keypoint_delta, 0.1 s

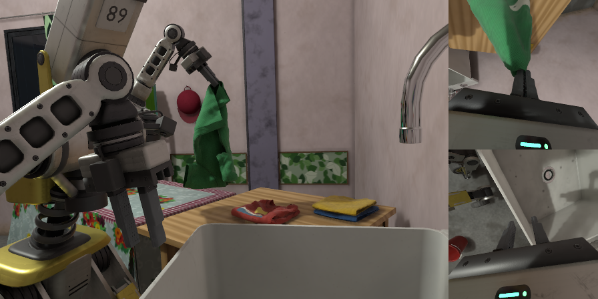R -115 168 466, 17 98 3, 90 -14 -42, 34. L -28 -78 1263, 61 79 6, 42 -39 82, 3. Base. Camera 400, -1 12 99, 100 5 0

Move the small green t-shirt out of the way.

R500500500 L490499491489511483488507494
